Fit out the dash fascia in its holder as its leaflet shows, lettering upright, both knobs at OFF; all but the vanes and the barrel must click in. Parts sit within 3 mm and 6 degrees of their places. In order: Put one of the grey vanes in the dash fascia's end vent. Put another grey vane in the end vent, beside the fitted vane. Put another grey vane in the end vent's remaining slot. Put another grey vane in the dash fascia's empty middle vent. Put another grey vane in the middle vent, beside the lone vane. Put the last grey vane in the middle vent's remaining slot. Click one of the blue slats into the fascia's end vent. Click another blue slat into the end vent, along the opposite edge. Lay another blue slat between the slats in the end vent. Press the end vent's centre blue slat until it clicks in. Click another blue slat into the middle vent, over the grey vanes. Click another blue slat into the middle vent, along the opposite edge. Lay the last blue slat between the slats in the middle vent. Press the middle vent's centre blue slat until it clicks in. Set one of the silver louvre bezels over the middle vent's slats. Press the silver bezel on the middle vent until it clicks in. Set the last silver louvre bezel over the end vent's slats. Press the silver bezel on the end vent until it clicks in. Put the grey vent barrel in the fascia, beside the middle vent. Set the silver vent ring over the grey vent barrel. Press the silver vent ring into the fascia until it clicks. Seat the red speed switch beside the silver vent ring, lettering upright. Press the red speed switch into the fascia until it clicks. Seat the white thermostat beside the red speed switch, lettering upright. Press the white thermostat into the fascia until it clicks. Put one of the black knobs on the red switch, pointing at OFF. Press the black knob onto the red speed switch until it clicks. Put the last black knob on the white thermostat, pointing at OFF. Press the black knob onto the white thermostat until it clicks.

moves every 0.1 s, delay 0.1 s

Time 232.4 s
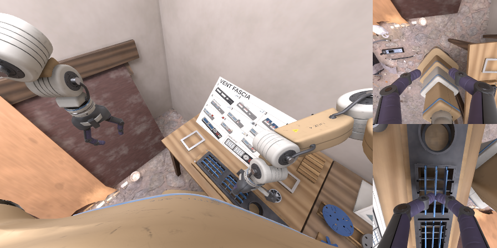C555 R553647271496600497425495434000t500493646i500508646e599553292 L431601306500600500579500561050t500534646i500467647e383520291

R501498498
hold
R501498499t500498500i500501500
Ri500501500
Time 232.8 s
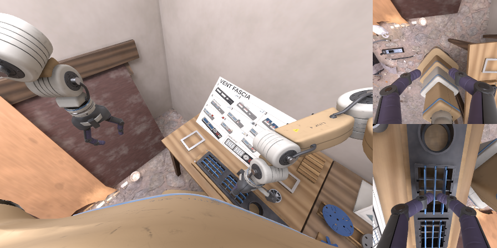C555 R553646271496600497425495434004t500490646i500511646e599553292 L431601306500600500579500561050t500534646i500467647e383520291

Rt500498500i500501500
hold
Ri500501500
hold
R500498498
R499495497498500502500
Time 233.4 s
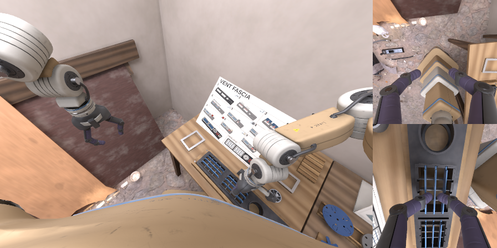C555 R553646271497600497425495434008t500487646i500512646e599552292 L431601306500600500579500561050t500534646i500467647e383520291

R497492495496500505500
R496495494495500507500
R496500495495500507500
R497505497
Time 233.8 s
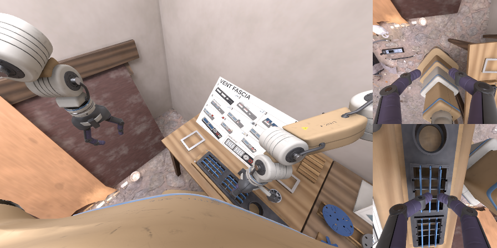C555 R551644269490599491426486435008t500487646i500512646e603552290 L431601306500600500579500561050t500534646i500467647e383520291

R499507498
R500508498
R499509498t500498502
R499508497t500496503
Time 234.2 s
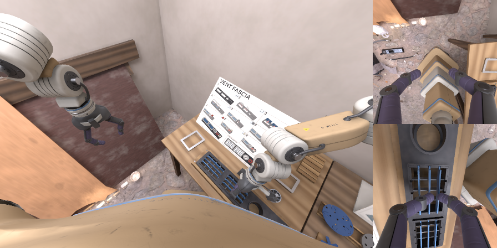C555 R551646270488599490426484435004t500491643i500512646e606553288 L431601306500600500579500561050t500534646i500467647e382520291

R498506497499500501500t500493504
R498500497t500492505
R498493496t500491505
R499490497t500491505
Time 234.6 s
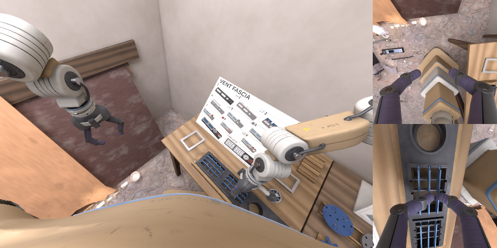C555 R551646269487599489426483435006t500490645i500512646e606553288 L431601306500600500579500561050t500534646i500467647e382520291

R500489499t500495502
R500492499t500502499
Rt500504498
hold
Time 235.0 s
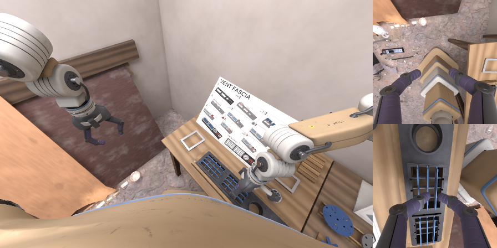C555 R550643269487599489426483435011t500484648i500512646e606551288 L431600306500600500579500561050t500534646i500467647e382520291

R501499499t500502499
R501499499501500499500t500495499i500506500
R500497499504500495500t500483499i500518500
R500495502507499492500t500472500i500529500
R503493514508496491500t500466500i500535500
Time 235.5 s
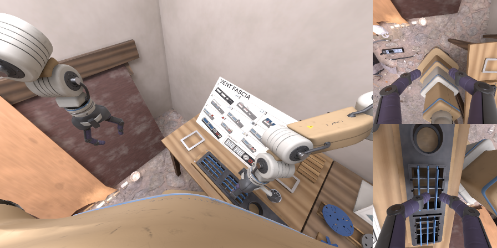C555 R550642269490599491426487435022t500480646i500519647e603551290 L431600306500600500579500561050t500534646i500467647e382520291

R508492525507493493500t500473500i500528500e484482508
R510492529504492496500e501483501
R510494526502493498500e511486498
R507496518501495500500t500499500e510493496
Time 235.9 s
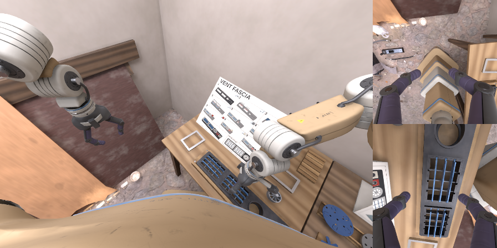C555 R553640278500600500431500428092t500445646i500553647e598545294 L431601306500600500579500561050t500534646i500467647e383520291

R504497512500496500500
R502498505
R501498501
hold
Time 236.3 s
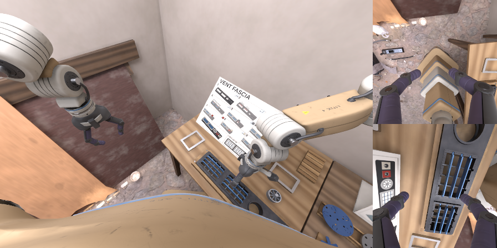C555 R555639284500600500435500424095t500444646i500556647e600543293 L431601306500600500579500561050t500534646i500467647e382520291

hold
B501500497
B502500487
B504500473
B506500459
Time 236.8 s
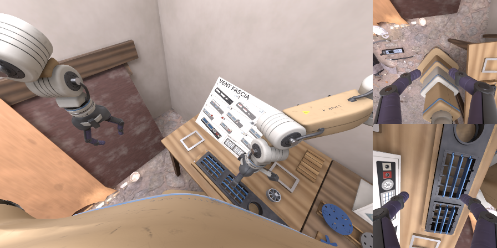C555 R555639284500600500435500424095t500444646i500556647e600543293 L431601306500600500579500561050t500534646i500467647e383520291

B508500447
B509500438
B510500429
B511500425
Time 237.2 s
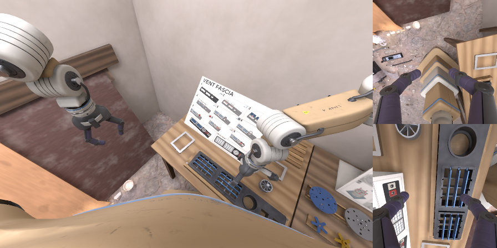C555 R555639284500600500435500424095t500444646i500556647e600543293 L431601306500600500579500561050t500534646i500467647e383520291

B512500421
B512500424
B511500429
B510500435
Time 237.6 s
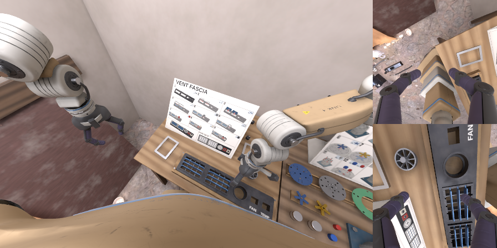C555 R555639284500600500435500424095t500444646i500556647e600543293 L431601306500600500579500561050t500534646i500467647e383520291

B508500445
B506500457
B504500472
B502500486
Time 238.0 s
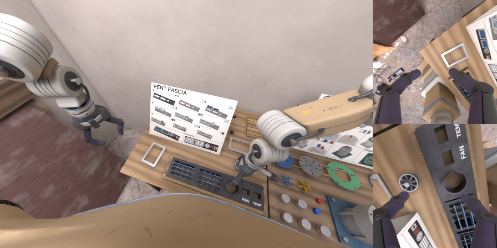C555 R555639284500600500435500424095t500444646i500556647e600543292 L431601306500600500579500561050t500534646i500467647e382520290

hold
R500499499
hold
hold
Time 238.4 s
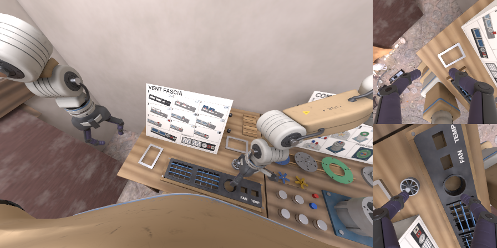C555 R555639284500600500435500424095t500444646i500556647e600543293 L431601306500600500579500561050t500534646i500467647e382520291

R503500507500498500500
R507500516500495500500
R511501528500492500500
R515502538500490500500
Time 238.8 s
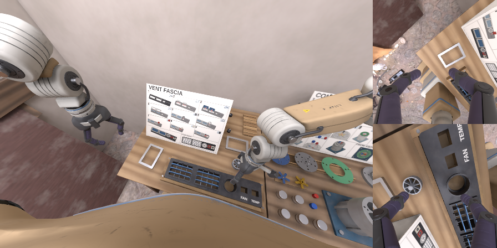C555 R556639287500600500437500422095t500444646i500556647e602542292 L431601306500600500579500561050t500534646i500467647e383520291

R518503545501488501500
R520503550501486501500
R520503551501486500500e495495503
R519503549501486500500
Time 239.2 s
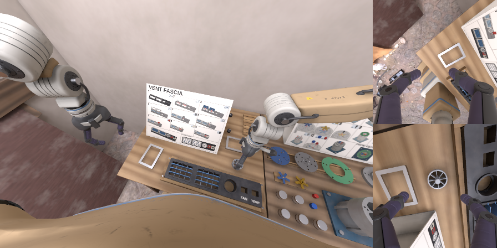C555 R563641305500600499451499413095t500444646i500556647e605541290 L431601306500600500579500561050t500534646i500467647e382520291

R517507544501487500500
R515512539501489500500
R509519523501493500500
R504523509
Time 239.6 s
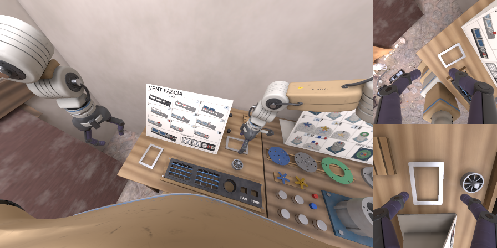C555 R570645324499600499468499405095t500444646i500556647e600542293 L431601306500600500579500561050t500534646i500467647e382521291

R501520501
R500513499
hold
hold
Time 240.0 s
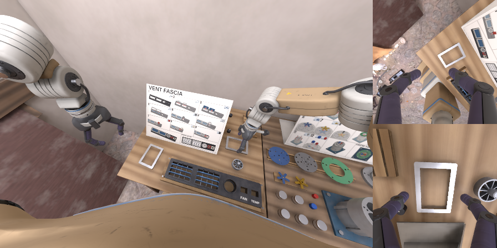C555 R571653327499600499470499405095t500444646i500556647e597548293 L431601306500600500579500561050t500534646i500467647e382521290

R500499499501500500500
hold
hold
hold
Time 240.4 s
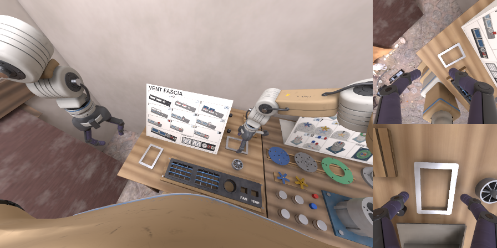C555 R571654327500600500470500405095t500444646i500556647e597548293 L431601306500600500579500561050t500534646i500467647e382521290

hold
R500499498
hold
hold
R501498498
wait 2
R500506499
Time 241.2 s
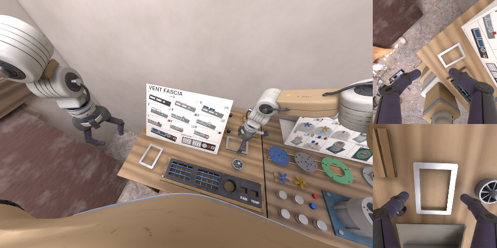C555 R572653327500600500470500405095t500444646i500556647e597548293 L431601306500600500579500561050t500534646i500467647e382521290

R500513500
R500514499
R500510499
R500506499
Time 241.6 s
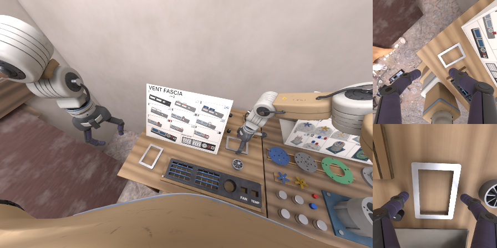C555 R571658327500600500470500405095t500444646i500556647e596551293 L431601306500600500579500561050t500534646i500467647e382521290

hold
hold
Rt500506500i500495500
hold
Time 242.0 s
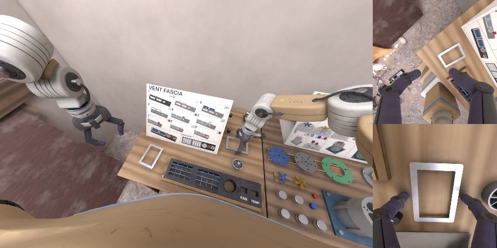C555 R571659327499600500470500405095t500444646i500556647e595553293 L431601306500600500579500561050t500534646i500467647e382521291

hold
Ri500495500
Ri500494500
Rt500502500
Rt500497500i500494501
Ri500494501
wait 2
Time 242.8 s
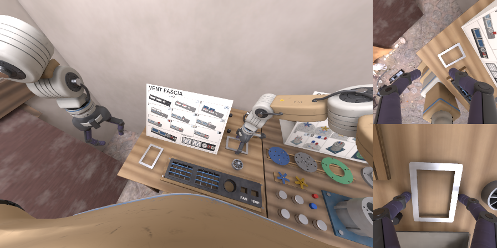C555 R571659327499600500470500405087t500446646i500550647e595553294 L431601306500600500579500561050t500534646i500467647e383521291

Ri500495500
Ri500495500
Ri500495500
Ri500494500
hold
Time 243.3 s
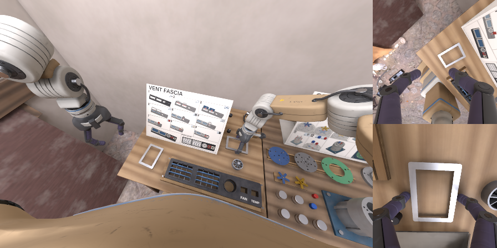C555 R571659327499600500470499405085t500446646i500548646e595553293 L431601306500600500579500561050t500534646i500467647e383521291

hold
Ri500494501
hold
hold
Ri500495500
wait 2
Rt500507500i500494500
Rt500514500i500484499
Rt500520499i500474496
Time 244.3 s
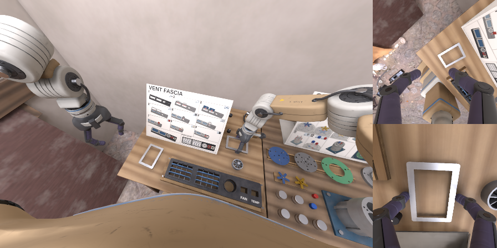C555 R571659327499600500470499405081t500447646i500545646e595553294 L431601306500600500579500561050t500534646i500467647e383521291

Rt500519499i500472496
R501498499t500519499i500470495
R501490499i500472496
R500480498i500471495
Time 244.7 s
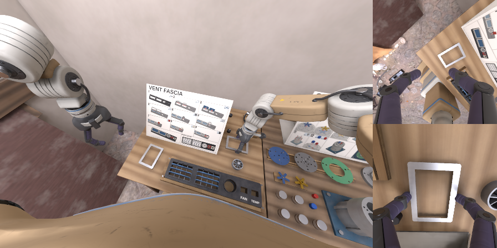C555 R571659327500600500470500405078t500449646i500544646e595552293 L431601306500600500579500561050t500534646i500467647e383521291

R499465495
R496455489
R490458474e514471497
R483468458499499500500e512477496
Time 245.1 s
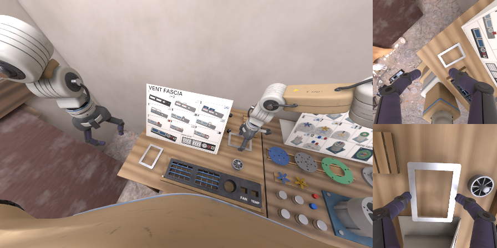C555 R570645325500600501470501405078t500449646i500544646e600544292 L431601306500600500579500561050t500534646i500467647e382521290

R476479449
R470487450499499500500
R461495454
R455503461
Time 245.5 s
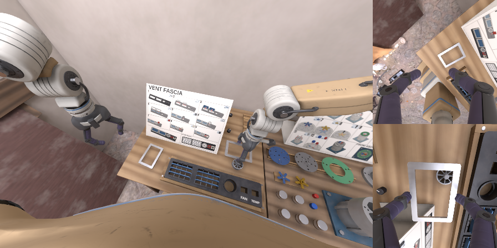C555 R559637305500600501471501404078t500449646i500544646e603537292 L431600306500600500579500561050t500534646i500467647e382520291

R451507464
R450508464
R451507465e448512511
R454507468
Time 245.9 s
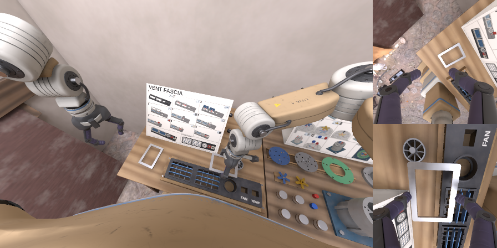C555 R539640291500600500471500404078t500449646i500544646e587543297 L431601306500600500579500561050t500534646i500467647e383520290

R463510474
R472513480
R486513489
R496511495
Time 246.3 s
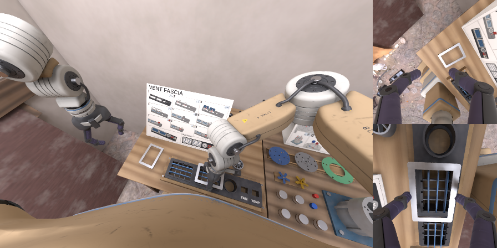C555 R525645281500600500471500404078t500449646i500544646e568549299 L431601306500600500579500561050t500534646i500467647e383520291

R501506499
hold
hold
hold
R500500497
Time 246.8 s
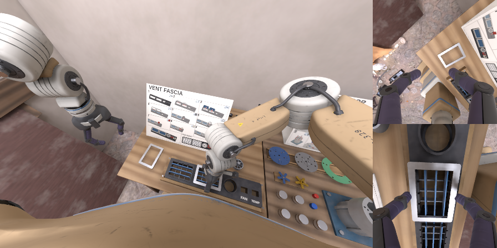C555 R524647281500600500471500404078t500449646i500544646e567551298 L431601306500600500579500561050t500534646i500467647e383520291

R500502495
hold
R501501498
R501501499
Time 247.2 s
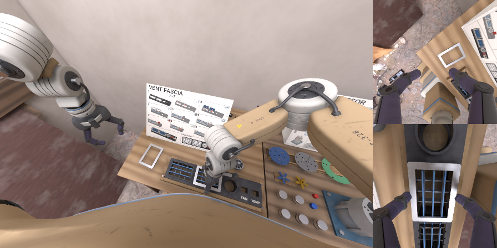C555 R524648280500600500471500404078t500449646i500544646e566552298 L431601306500600500579500561050t500534646i500467647e383520291

R501502499
hold
hold
hold
